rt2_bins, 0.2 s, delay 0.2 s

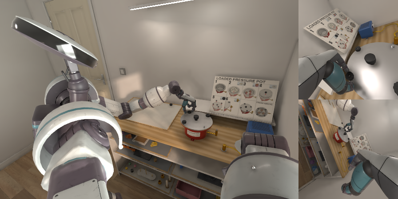R 545 -452 1138, 37 -27 -89, 58 81 -1, 34, tips 21 21 153, 21 96 155, 9 54 93. L 808 170 965, 0 1 -100, -95 30 0, 23, tips 22 -28 153, 23 -88 155, 9 -54 93. Base. Camera 76 -598 1640, 39 79 -46, 87 -49 -10

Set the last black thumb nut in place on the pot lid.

0 128 128 128 128 128 128 182 128 128 128 128 128 128 128 128 128 128 130 140 128 128 129 201 128 131 128 128 125 128 128 128 128 128 128 128
